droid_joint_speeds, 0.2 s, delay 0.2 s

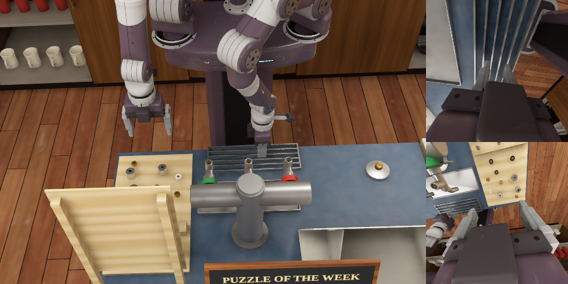R joints 14 14 28 124 0 15 -14, 322 -256 303, -1 0 -100, 0 -100 0, 94. L joints -44 63 45 100 0 -28 -46, 190 62 40, -1 1 -100, -100 0 1, 31. Torso joints 835. Base. Camera 1235 -33 1326, -64 -4 -76, 0 100 -5

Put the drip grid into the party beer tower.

[0.01, 0.00, 0.00, 0.00, 0.00, 0.00, -0.01, 0.00, 0.22, 0.06, 0.14, 0.03, -0.01, -0.23, -0.19, 0.67, 0.000, 0.000, 0.000, 0.00]
